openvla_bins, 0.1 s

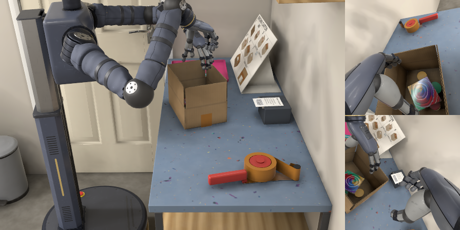R 100 -235 1502, 11 84 53, 78 -40 48, 60, tips 15 9 125, 21 84 125, 4 84 125, -12 85 121, -27 87 109. L 90 -214 1726, -7 91 40, -65 -35 67, 96, tips 15 17 121, 21 -110 122, 3 -111 123, -13 -111 120, -28 -108 100. Base. Camera 889, -4 -87 -49

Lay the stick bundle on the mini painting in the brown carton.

128 128 128 128 128 128 159 128 128 128 128 128 128 128 128 128 128 128 128 128 128 128 134 123 143 131 107 122 255 128 123 130 128 131 130 129 133 130 128 133 130 128 133 131 128 128 128
